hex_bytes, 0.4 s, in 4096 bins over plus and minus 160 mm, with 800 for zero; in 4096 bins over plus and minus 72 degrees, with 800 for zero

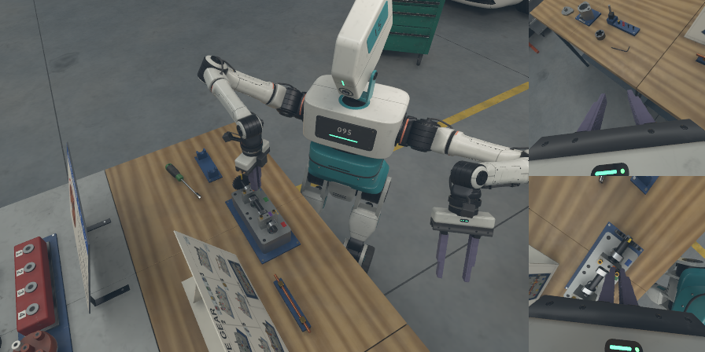R -72 894 783, 1 100 0, 55 0 84, 9. L 440 833 409, -6 82 -57, -96 10 25, 50. Base. Camera 1025, -4 73 68, 100 5 0

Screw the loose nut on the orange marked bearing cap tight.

8028058018087FD8B8FF78008008008008008009C4800800800
